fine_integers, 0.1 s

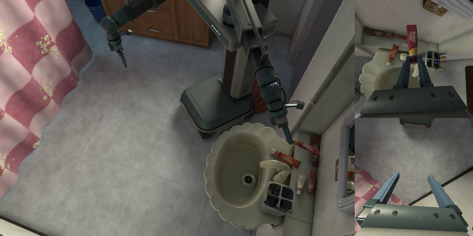R 656 16 1093, 0 0 -100, 0 100 0, 80. L 192 834 1143, -17 59 -79, 54 72 43, 18. Camera 730 1075 2167, -15 -47 -87, -90 43 -8
65557,1556,109312,0,-31395,31,8000,19180,83394,114323,-7027,-25955,-7933,1830

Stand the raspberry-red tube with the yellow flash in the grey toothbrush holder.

65530,1537,109346,0,-31404,17,8000,21998,87240,113759,-4514,-28190,-8970,1247
